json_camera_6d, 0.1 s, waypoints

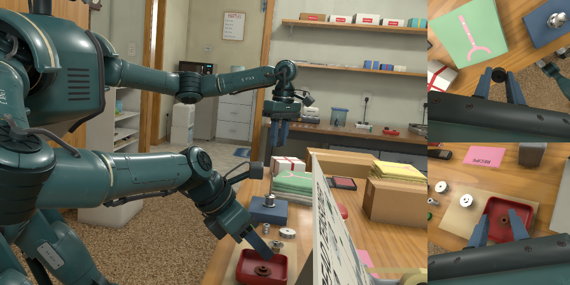R 86 190 725, 61 71 36, 30 22 -93, 36. L 192 -3 1183, -8 98 20, -83 4 -56, 26. Base. Camera 380, 9 -98 -19
{"right": {"position": [0.086, 0.190, 0.725], "rotation": [0.738, -0.670, 0.078, 0.296, 0.218, -0.930], "gripper": 0.036}, "left": {"position": [0.192, -0.003, 1.183], "rotation": [0.552, 0.211, -0.807, -0.830, 0.041, -0.557], "gripper": 0.026}, "base": [0.000, 0.000, 0.000]}

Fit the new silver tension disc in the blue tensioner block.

{"right": {"position": [0.098, 0.160, 0.780], "rotation": [0.728, -0.670, 0.146, 0.383, 0.219, -0.898], "gripper": 0.036}, "left": {"position": [0.192, -0.001, 1.184], "rotation": [0.545, 0.211, -0.811, -0.834, 0.038, -0.550], "gripper": 0.012}, "base": [0.000, 0.000, 0.000]}
